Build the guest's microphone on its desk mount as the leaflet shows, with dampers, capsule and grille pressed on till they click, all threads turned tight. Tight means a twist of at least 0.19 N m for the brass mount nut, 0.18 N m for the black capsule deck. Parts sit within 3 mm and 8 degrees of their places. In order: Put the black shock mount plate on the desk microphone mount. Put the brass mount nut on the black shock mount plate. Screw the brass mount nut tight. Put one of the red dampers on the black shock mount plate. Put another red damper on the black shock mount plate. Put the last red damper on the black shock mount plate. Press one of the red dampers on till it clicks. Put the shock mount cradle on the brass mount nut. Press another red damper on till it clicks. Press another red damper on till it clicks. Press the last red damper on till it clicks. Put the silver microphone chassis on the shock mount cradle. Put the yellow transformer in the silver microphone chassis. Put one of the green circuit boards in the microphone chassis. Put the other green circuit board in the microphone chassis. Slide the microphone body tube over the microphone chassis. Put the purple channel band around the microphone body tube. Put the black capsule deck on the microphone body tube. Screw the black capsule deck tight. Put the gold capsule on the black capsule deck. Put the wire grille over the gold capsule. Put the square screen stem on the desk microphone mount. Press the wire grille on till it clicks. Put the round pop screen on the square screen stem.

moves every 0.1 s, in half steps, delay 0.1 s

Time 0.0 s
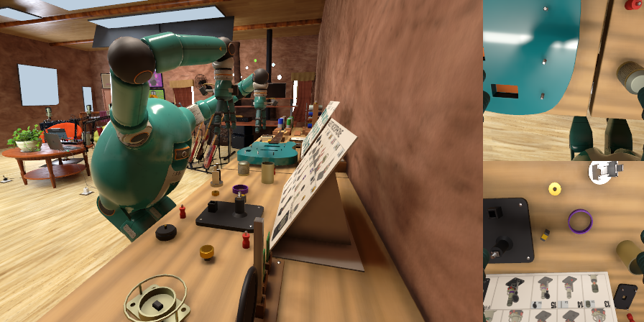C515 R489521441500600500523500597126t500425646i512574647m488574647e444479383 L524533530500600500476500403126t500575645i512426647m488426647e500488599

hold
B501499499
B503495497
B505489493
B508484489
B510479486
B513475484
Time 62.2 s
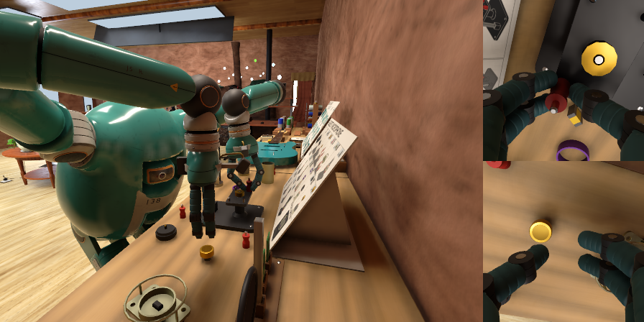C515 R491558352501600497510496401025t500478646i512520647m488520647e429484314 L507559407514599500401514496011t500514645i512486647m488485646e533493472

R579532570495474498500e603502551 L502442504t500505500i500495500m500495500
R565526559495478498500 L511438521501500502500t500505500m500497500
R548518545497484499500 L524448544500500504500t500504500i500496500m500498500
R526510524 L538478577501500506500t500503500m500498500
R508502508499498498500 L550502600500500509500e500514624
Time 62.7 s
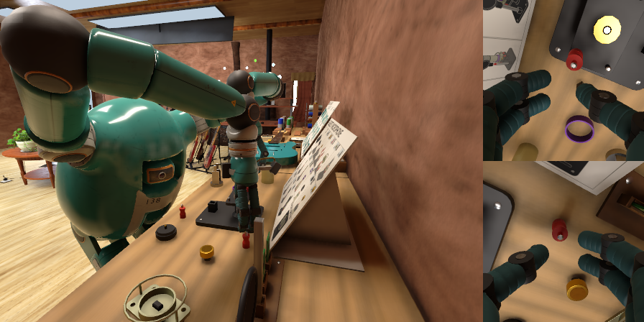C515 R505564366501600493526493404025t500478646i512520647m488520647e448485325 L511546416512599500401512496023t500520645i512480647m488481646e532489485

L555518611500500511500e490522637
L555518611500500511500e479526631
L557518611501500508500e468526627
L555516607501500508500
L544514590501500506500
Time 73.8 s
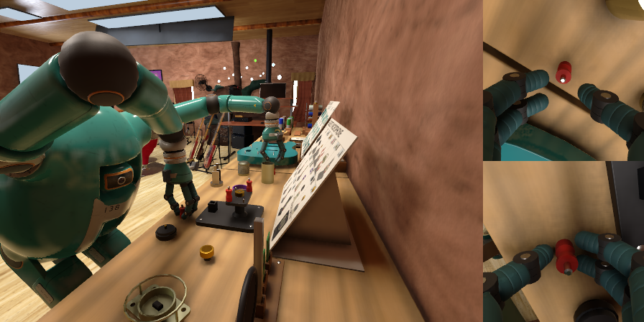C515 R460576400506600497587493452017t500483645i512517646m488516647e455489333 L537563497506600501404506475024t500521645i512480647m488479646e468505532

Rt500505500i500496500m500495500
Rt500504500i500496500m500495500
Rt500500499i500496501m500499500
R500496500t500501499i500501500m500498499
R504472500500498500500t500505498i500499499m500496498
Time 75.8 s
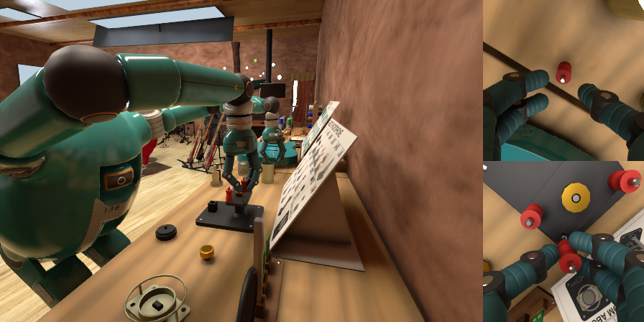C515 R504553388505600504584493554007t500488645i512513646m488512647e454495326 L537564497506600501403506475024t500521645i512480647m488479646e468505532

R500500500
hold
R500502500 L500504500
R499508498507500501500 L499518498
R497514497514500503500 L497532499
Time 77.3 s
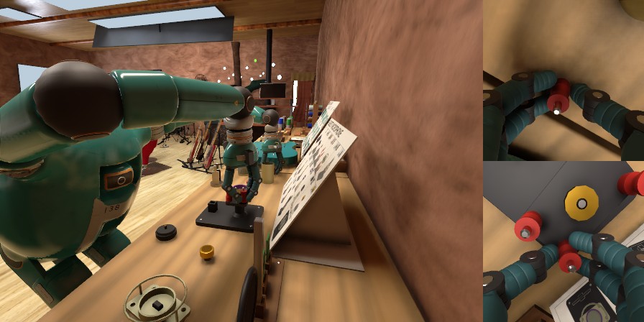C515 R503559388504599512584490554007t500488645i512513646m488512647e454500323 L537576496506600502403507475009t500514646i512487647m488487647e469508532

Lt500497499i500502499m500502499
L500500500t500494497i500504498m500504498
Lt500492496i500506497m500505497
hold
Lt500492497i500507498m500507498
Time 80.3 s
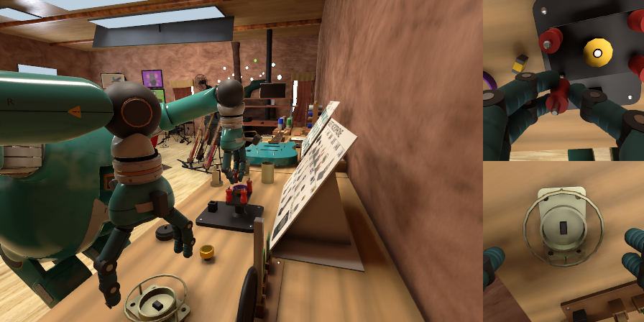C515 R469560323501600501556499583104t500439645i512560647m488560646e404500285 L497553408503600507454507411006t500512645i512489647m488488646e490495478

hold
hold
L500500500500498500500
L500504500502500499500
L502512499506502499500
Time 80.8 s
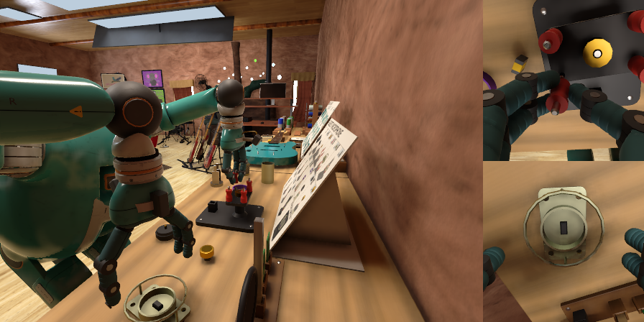C515 R469560323501600501556499583104t500439645i512560647m488560646e404500285 L497554408503600507455507411006t500512645i512489647m488488646e490495478

L504518498508502499500
L502518499
L500516500
L500514500
L499512498
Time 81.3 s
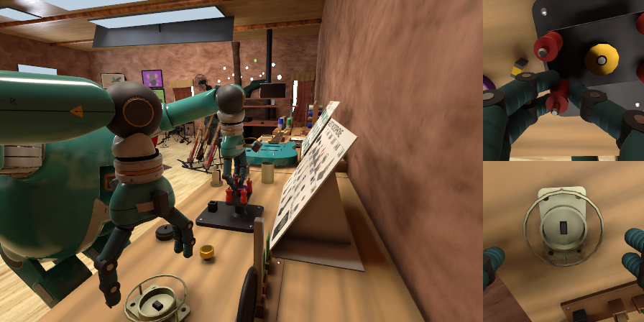C515 R469560323501600501556499583104t500439645i512560647m488560646e404500285 L498558408504599511454511412006t500512645i512489647m488488646e490497476

hold
hold
hold
Lt500496499i500503499m500503499
Lt500500499i500501500m500501500
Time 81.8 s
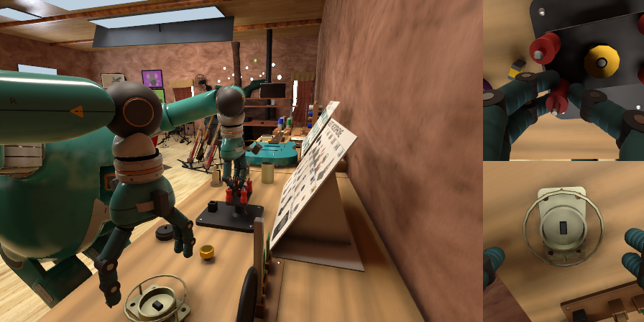C515 R469560323501600501556499583104t500439645i512560647m488560646e404500285 L497559408504599511454511412006t500512645i512489647m488488647e491498476

Lt500501500i500498500m500498500
Lt500503500i500497500m500497500
Lt500504500i500496500m500496500
Lt500506500i500494500m500494500
Lm500496500
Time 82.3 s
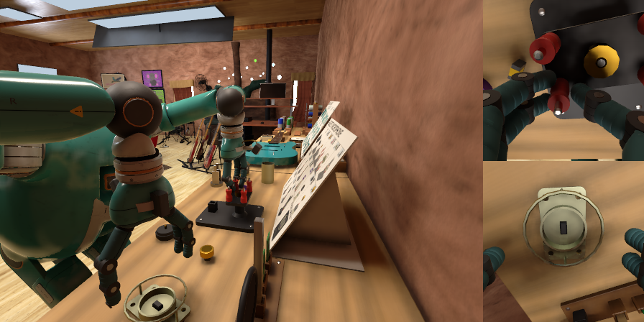C515 R469560323501600501556499583104t500439645i512560647m488560646e404500285 L497559408504599511454511412016t500517645i512484647m488484647e491498476

hold
hold
Lt500501500
L500486500
L500462500
L503444497501504502500
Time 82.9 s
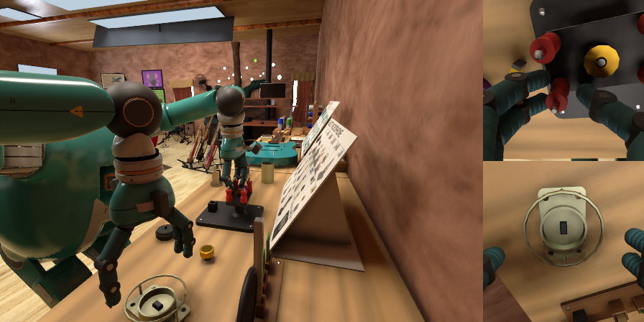C515 R469560323501600501556499583104t500439645i512560647m488560646e404500285 L497558408504599511454511412022t500520645i512481647m488481647e490497476

L508438492499510503500
L518450477497526503500t500508500i500492500m500492500
L534470459494550507500t500514500i500486500m500486500
L545488448492564508500
L548496444490568507500e500512454
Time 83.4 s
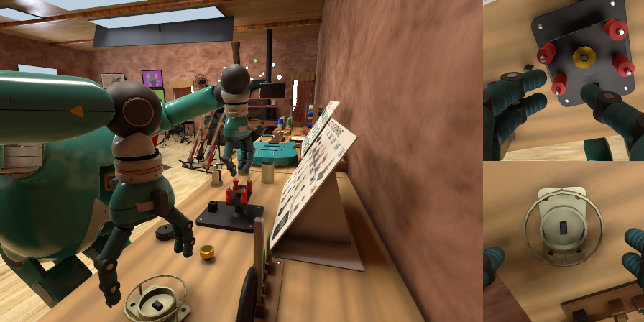C515 R469560324501600501556499583104t500439645i512560647m488560646e404500285 L502545403502600508437507423034t500526646i512475647m488475647e489494471

L541498449491562504500
L531498460493548503500
L520500476494530502500
L509500492497514499500
L502500499
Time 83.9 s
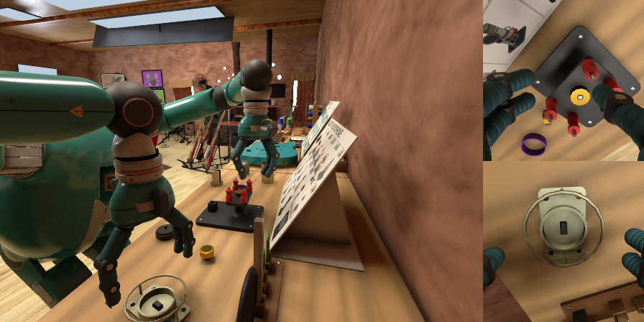C515 R469560323501600501556499583104t500439645i512560647m488560646e404500285 L511544391499600500408499461050t500534645i512467647m488467647e489497461

hold
hold
R500526500 L502520499
R500552500 L503538501
R500560500 L501542502
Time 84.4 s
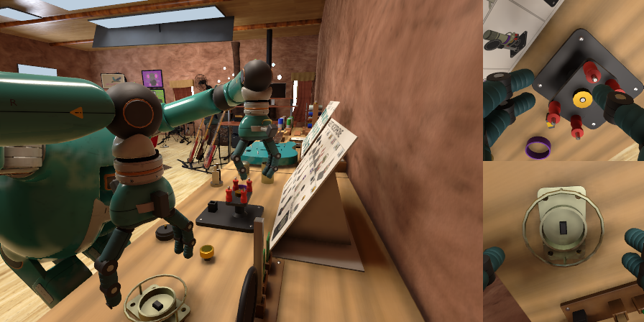C515 R469562323501600501556499583104t500439645i512560647m488560646e404501285 L512545391500600500407500462050t500534645i512467647m488467647e489498461

R499550498t500505500i500496500m500495500 L500532500
R498530501t500511500i500489500m500488500 L500528500
R500512500t500504501i500498501m500497501 L501538502
Ri500498500m500498500 L503538503
Rt500498501i500499500m500498500 Lt500504503
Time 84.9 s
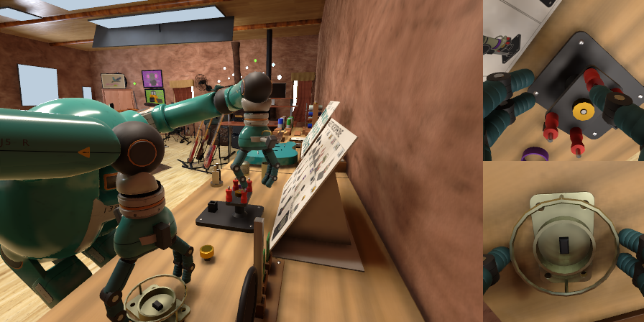C515 R469573324501600501556499583094t500445645i512555647m488555647e405504285 L511551391499600498407498463047t500531643i512467647m488467647e490501463

Rt500503501i500495500m500494500
Rt500507500i500493500m500492500 Lt500505504
Rt500508500i500493500
Rt500509500i500492500m500491500 Lt500506504
Rt500509500m500491500
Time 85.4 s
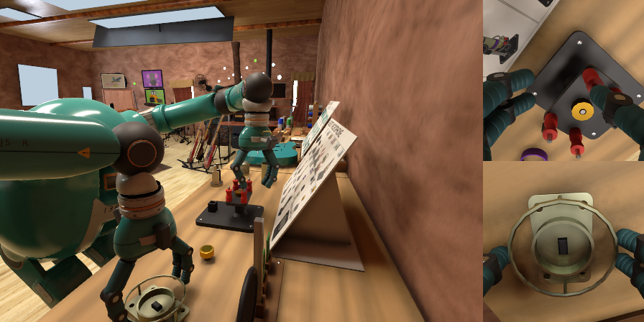C515 R469573324501600501556499583090t500445646i512552647m488552646e405504285 L511551391498600498407497463047t500532644i512467647m488467647e491501463

Rt500510500m500491500 Lt500507504
hold
Lt500508503
hold
Lt500508503
R504502498 Lt500508503
R506502498 Lt500509503
hold
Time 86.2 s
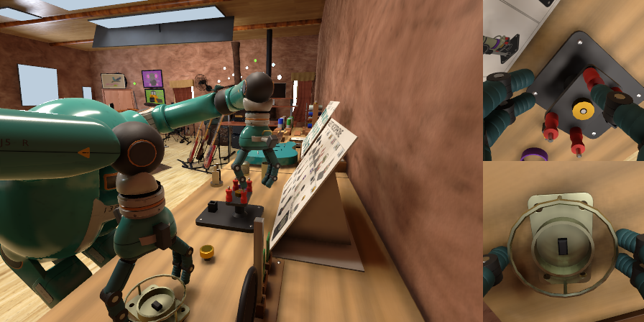C515 R469573323501600501556499583089t500445646i512551647m488551646e406504285 L511551391498600497407497463048t500533645i512467647m488467647e491501463

hold
Lt500509502
hold
L503524501t500509502
L503500501
L488484503505500496500
L462478508
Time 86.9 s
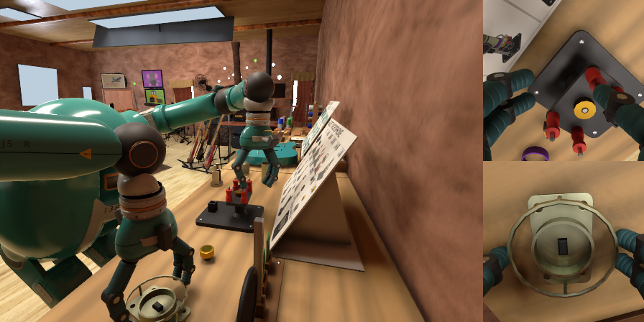C515 R470573323501600501556499583089t500445645i512551647m488551646e406504285 L512550392498600499407498462054t500538647i512467647m488467647e490500462

L451484513t500498500
L459504511t500494499
L475520507t500493498
L490528502
L498528501
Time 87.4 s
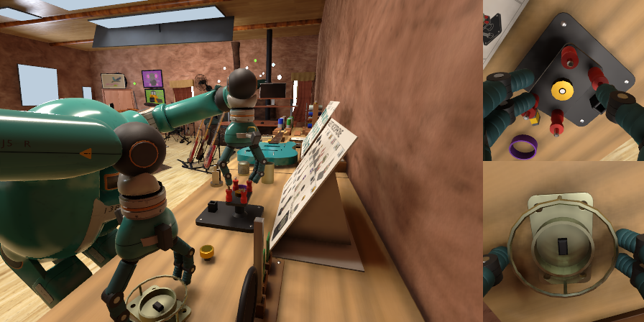C515 R470573323501600501556499583089t500445645i512551647m488551646e406504285 L503549394500600500407500462052t500536647i512467647m488467647e490499467

L500534500
L501536502
hold
L506534504
Lt500503503
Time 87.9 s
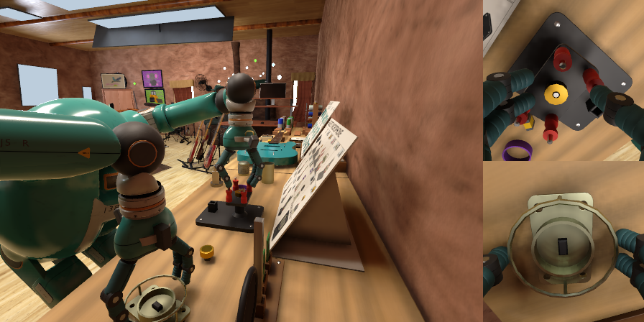C515 R469573323501600501556499583089t500445645i512551647m488551646e406504285 L501551393498600498407497463047t500532643i512467647m488467647e491501467

Lt500504504
L506518504
L506496504t500505504
L507482517
L510478539
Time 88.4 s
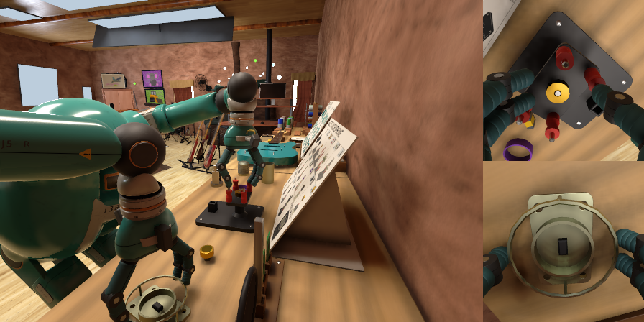C515 R470573323501600501556499583089t500445645i512551647m488551646e406504285 L502550394498600499407498462051t500535647i512467647m488467647e491500468

L515480559t500500499e499484553
L519492573t500498498e498488566
L518502566e498498562
L513514549t500498499
L506522530
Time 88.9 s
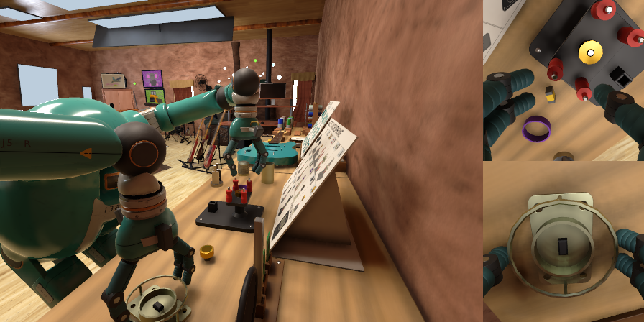C515 R470573323501600501556499583089t500445645i512551647m488551646e406504285 L506548410500600500407500462051t500535646i512467647m488467647e490498483

L503526512
L501528502
L500534500
L503536501t500501501
L505534502
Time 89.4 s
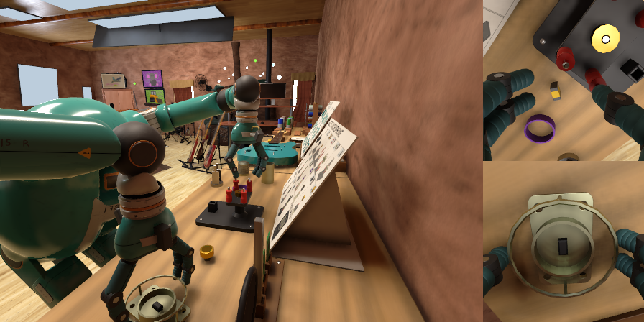C515 R469573323501600501556499583089t500445645i512551647m488551646e406504285 L506551412499600499407499463049t500533644i512467647m488467647e491500485

L505534502t500502502
hold
Lt500502503
L505520502t500503503
L505496502
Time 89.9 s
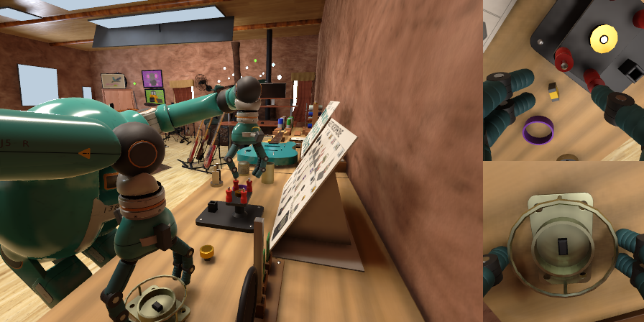C515 R469573323501600501556499583089t500445645i512551647m488551646e406504285 L506551412498600498407497463049t500533645i512467647m488467647e491501485

L517482499t500503503
L537476490
L547486488t500499500
L544504490t500498499
L528520494t500498498
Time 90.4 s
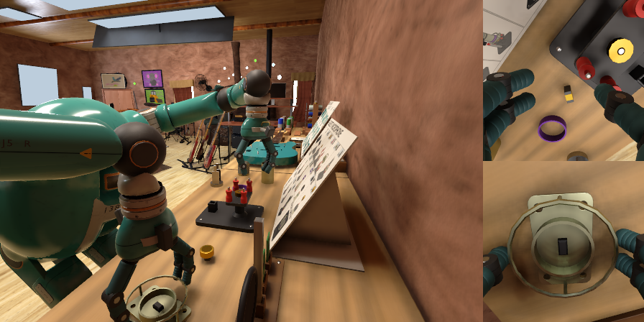C515 R470573323501600501556499583089t500445645i512551647m488551646e406504285 L515548411499600500407499462051t500535647i512467647m488467647e491500480

L512526497
L502528499
L500534500
L501536502
Lt500501502
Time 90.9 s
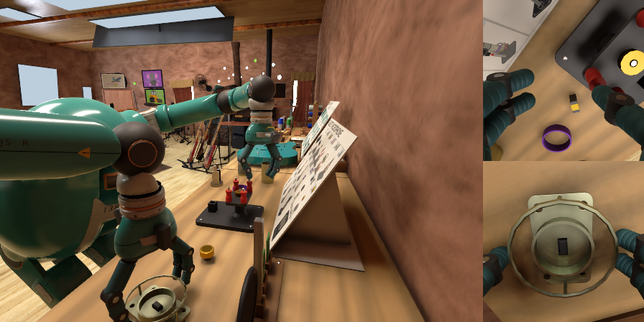C515 R469573323501600501556499583089t500445645i512551647m488551646e406504285 L515551410499600498407498463048t500533643i512467647m488467647e491502480

L505534502
Lt500502503
Lt500503503
R506486504500502500500 L505522502t500503504
R509458511500506500500 L505500502
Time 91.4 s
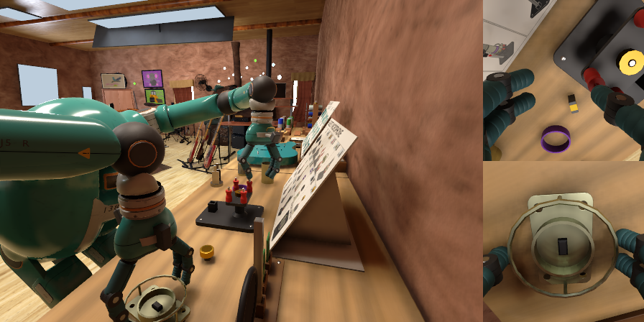C515 R469572324501600501556499583089t500445645i512551647m488551646e406503285 L516551410497600498407497463049t500533644i512467647m488467647e492502480

R516438537500516500500e523478512 L499480507505496496500t500503503
R526436569500530500500e553474523 L490462517503490497500e491470515
R534440594500542500500e578476534 L473462538501478497500t500499500i500501500m500501500
R538442603500548500500e586474543 L456484565501464497500t500497499
R539444605498548501500e589472553 L443508584502454499500t500497498
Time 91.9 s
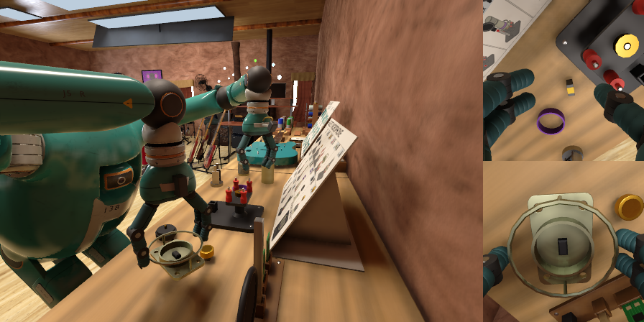C515 R476556342501600501578499563089t500445645i512551647m488551646e420497292 L511545418500600500414500449050t500535647i512467647m488468647e489497488

R540444607500548500500e585470561 L439512590500452500500
R538446608500550500500e580466570 L437512591500450500500
R538444608500550500500e576462578 L437510591501450502500
R539452610500550500500e570462585 L437512591501450502500
R541462613502552499500e564466592 L438514593503450501500
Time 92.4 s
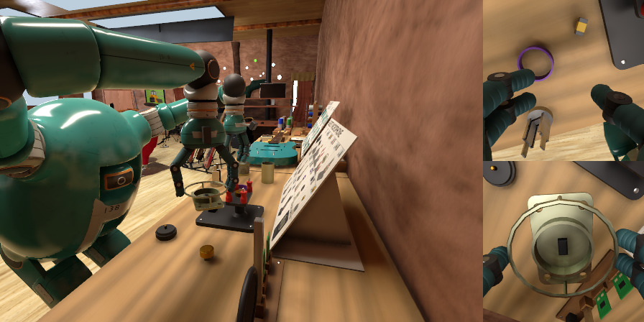C515 R486541371500600500597500522089t500445645i512551647m488551646e441488312 L494548442500600500446500416048t500533645i512468647m488468647e479496514

R541476615502552499500e560474598 L439514590503450501500
R543488614499552498500e555484602 L440512587501452502500
R535506596499546498500e544490592 L448510575501458502500
R524526566501532497500 L462508558501468502500
R513530534502516499500 L476504535500480500500
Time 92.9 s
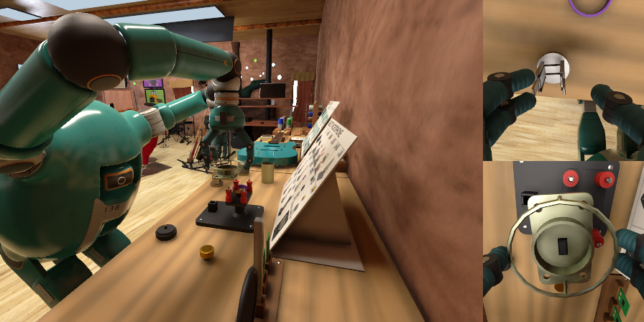C515 R494539397500600499598500483089t500445645i512551647m488551646e453484333 L480551462500600501481501402048t500533645i512468647m488468647e465496532

R507518510502506499500 L489502514
hold
hold
hold
hold
R498500501
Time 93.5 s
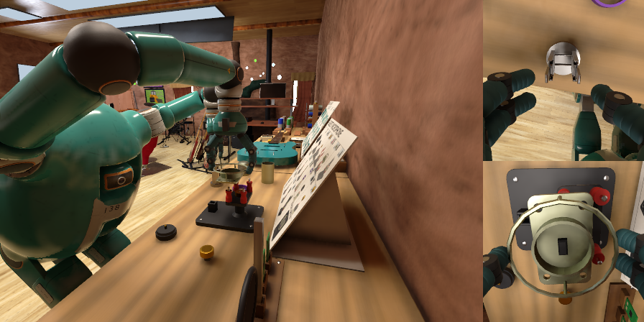C515 R496542400501600500598499478089t500445645i512551647m488551646e455485337 L477551465500600501487501401048t500533645i512468647m488468647e460497536

R496500502 L503500501
hold
hold
hold
R512504497 L500518500503498501500
R524508494501502502500 L501538502503494501500
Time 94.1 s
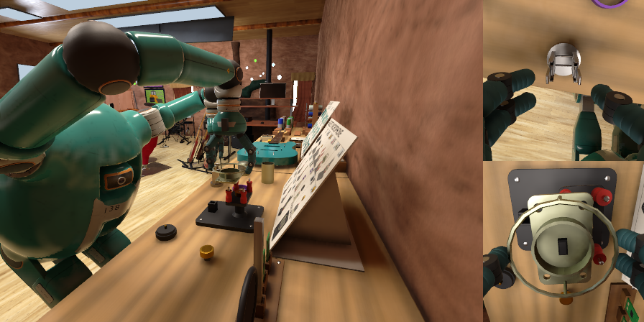C515 R495542400501600500598499478089t500445645i512551647m488551646e455485337 L478552465500600501487501401048t500533645i512468647m488468647e460497536

R530512494 L501548502500496500500
R529512496 L500546500
R519512498 L500542500
R506514499 L500538500t500496500i500505499m500505499
R499516498 L500524500t500488500i500512499m500512499
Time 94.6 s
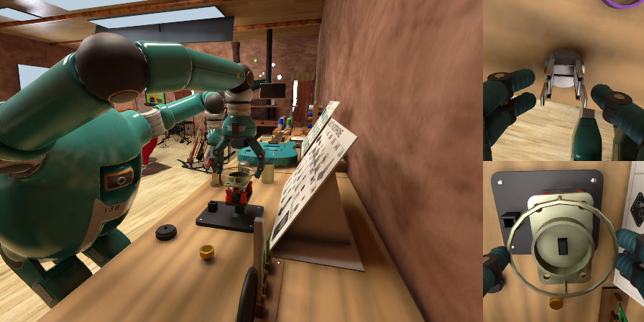C515 R502545399500600501597500477089t500445645i512551647m488551646e457488339 L478562465500600502489502401048t500533645i512468647m488468647e461500536

R499516498 L500510500t500497499i500503499m500503499
L500502500t500498500i500502500m500502500
R500504500 Li500505500
Lt500501500i500504500m500499500
Li500505500
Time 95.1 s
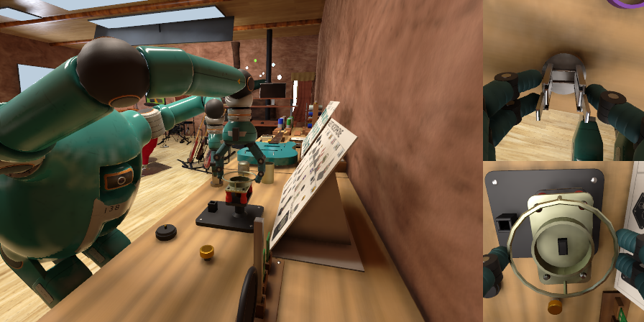C515 R502548399500600501597500477089t500445645i512551647m488551646e457490338 L478566465500600502489502401036t500527645i512474646m488474646e461501536

Lt500498500i500501500m500501500
Lt500494499i500503499m500504499
Lt500491498i500505498m500507499
Lt500491498i500506498
Li500508498m500506499
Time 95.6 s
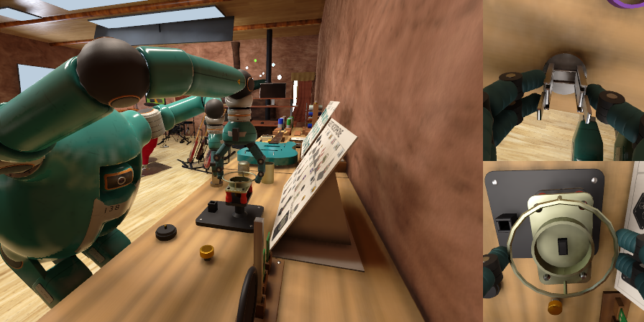C515 R502548399500600501597500477089t500445645i512551647m488551646e457490338 L478566465500600502489501401032t500526645i512477646m488476646e461501536

Lt500492498
Rt500508501i500495500m500494500 L499496498
Rt500503500i500498500m500498500 L501472493
Rt500499500i500501500m500501500 L505444482
Rt500498500i500502500m500502500 L514430457500502500500e532474462
R500494500t500497500i500503500m500503500 L522428431500504500500
